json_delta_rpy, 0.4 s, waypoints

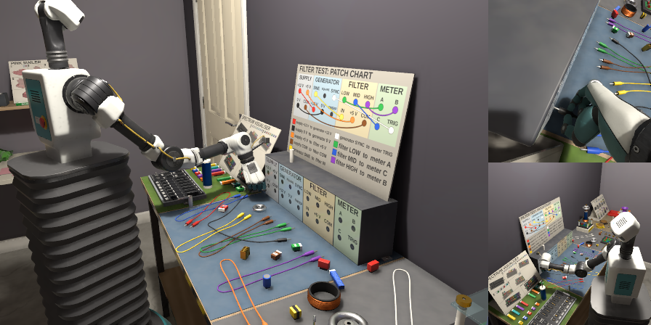R 571 -381 39, 40 17 -90, -40 -85 -34, 1, tips 19 33 107, 19 53 109, 6 45 62, -10 44 55, -22 42 51. Base. Camera -493 -1337 637, 68 67 -32, 69 -72 -3

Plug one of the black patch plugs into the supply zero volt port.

{"arm": {"position": {"x": 3.9, "y": -0.5, "z": 0.2}, "rotation": {"roll": 0.0, "pitch": -0.1, "yaw": 0.1}, "grip": 0.00, "thumb": {"thumb_x": 0.9, "thumb_y": 19.1, "thumb_z": -13.1}, "index": {"index_x": 5.0, "index_y": -21.1, "index_z": -16.1}, "middle": {"middle_x": -0.1, "middle_y": 0.1, "middle_z": 0.0}, "ring": {"ring_x": -0.6, "ring_y": -0.4, "ring_z": 0.4}, "little": {"little_x": 0.8, "little_y": 0.0, "little_z": 0.1}}, "base": {"forward": 0.1, "left": 0.5, "turn_left": 0.0}}
